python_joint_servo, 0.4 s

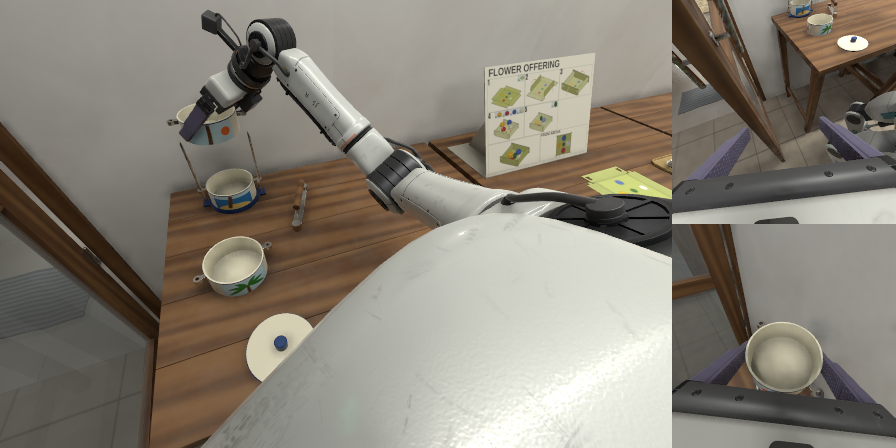R joints 57 34 -16 77 -132 77 -7, 719 -336 1022, 74 21 -64, 28 -96 0, 119. L joints -40 29 67 134 -81 95 -48, 262 370 914, 50 -50 -71, -71 -71 0, 128. Torso joints 327. Base. Head -50 45. Camera 122 -62 1298, 45 -54 -71, -77 -64 0
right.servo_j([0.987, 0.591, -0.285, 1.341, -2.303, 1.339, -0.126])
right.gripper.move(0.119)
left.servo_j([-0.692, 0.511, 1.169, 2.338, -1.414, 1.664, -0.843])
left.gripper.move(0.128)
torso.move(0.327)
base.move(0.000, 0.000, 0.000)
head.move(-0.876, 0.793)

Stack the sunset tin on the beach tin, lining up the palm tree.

right.servo_j([0.943, 0.595, -0.283, 1.350, -2.302, 1.302, -0.131])
right.gripper.move(0.109)
head.move(-0.875, 0.793)
